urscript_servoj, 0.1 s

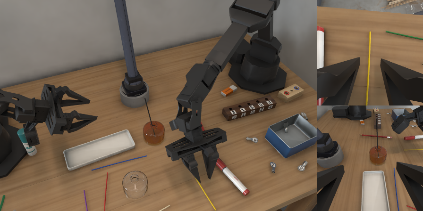R joints 46 -29 151 82 39 73, 166 -175 164, -3 88 -48, 100 5 3, 66. L joints 61 32 81 -32 57 -102, 396 46 57, 50 1 -87, 2 -100 0, 26. Camera 721 -208 702, -66 27 -70, 38 92 0
servoj([0.8068, -0.5078, 2.6287, 1.4284, 0.6842, 1.2656]) # right
rq_move(2) # right
servoj([1.0678, 0.5616, 1.4063, -0.5548, 0.9945, -1.7861]) # left
rq_move(155) # left

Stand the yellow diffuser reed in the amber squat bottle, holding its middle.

servoj([1.0780, 0.5852, 1.4386, -0.5741, 0.9570, -1.7413]) # left
rq_move(173) # left
